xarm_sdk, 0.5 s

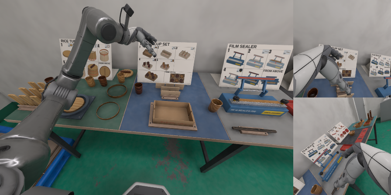R 313 -523 260, 79 35 -50, 35 -93 -10, 90, tips 10 -2 134, 25 102 138, 6 106 135, -11 44 71. L 652 30 332, 17 -79 -59, -99 -12 -11, 104, tips 9 10 133, 25 -112 135, 7 -113 135, -11 -113 131. Base. Head 6 43. Camera 135 8 496, 72 8 -69, 11 -99 0
right.set_servo_cartesian([312.6, -522.7, 260.5, -169.1, -59.2, 11.3])
right.set_gripper_position(737)
right.move_thumb(9.9, -2.0, 134.4)
right.move_index(25.5, 102.2, 137.7)
right.move_middle(6.5, 106.2, 135.3)
right.move_ring(-10.6, 43.6, 71.3)
left.set_servo_cartesian([652.1, 30.4, 331.9, -169.3, -52.9, -91.5])
left.set_gripper_position(850)
left.move_thumb(8.8, 9.9, 133.1)
left.move_index(24.9, -112.5, 134.8)
left.move_middle(6.5, -112.6, 135.3)
left.move_ring(-11.4, -113.2, 131.3)
base.move(0.0, 0.0, 0.0)
head.move(6.3, 43.5)

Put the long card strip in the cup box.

right.set_servo_cartesian([394.6, -443.5, 228.4, -178.9, -52.9, 32.3])
right.set_gripper_position(472)
right.move_thumb(13.4, 16.8, 133.9)
right.move_index(25.5, 91.3, 135.6)
right.move_middle(6.4, 85.3, 135.3)
right.move_ring(-10.6, 43.6, 71.2)
left.set_servo_cartesian([652.3, 30.8, 331.5, -169.3, -52.9, -91.5])
